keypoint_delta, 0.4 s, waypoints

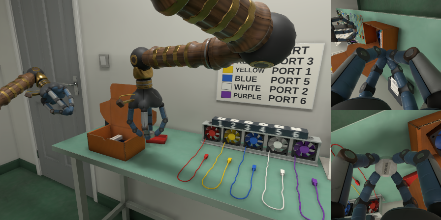R -67 287 747, 6 100 5, 4 -5 100, 44, tips 0 -32 178, 33 0 179, 0 32 179, -32 -1 178. L -468 248 935, 72 57 -40, -70 58 -42, 1, tips 0 12 178, 13 2 179, 0 -8 178, -13 2 179. Base. Camera 416, 0 25 97, 100 0 0

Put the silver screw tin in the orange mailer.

R414503556510499520490500489t500507497i490500496m499488495r509501496 L500500500503498502496503499t500498498i495500497m501504498r504501498 B500500500
